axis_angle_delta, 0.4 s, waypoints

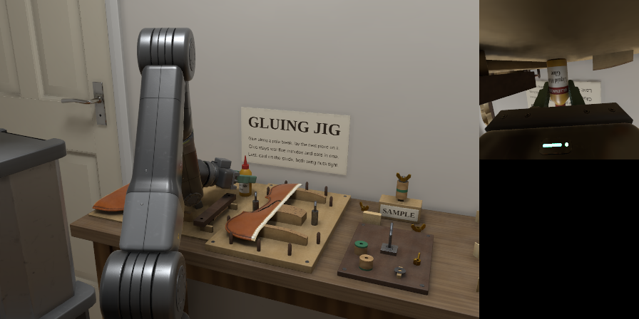R 642 138 52, 88 -39 -28, 41 91 0, 34. Base. Camera -416 -460 507, 82 48 -31, 50 -86 -1

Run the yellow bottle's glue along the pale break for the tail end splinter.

position: 0.0 0.0 -0.1; rotation: -0.09 0.98 -0.16 0.2; gripper: 5.2
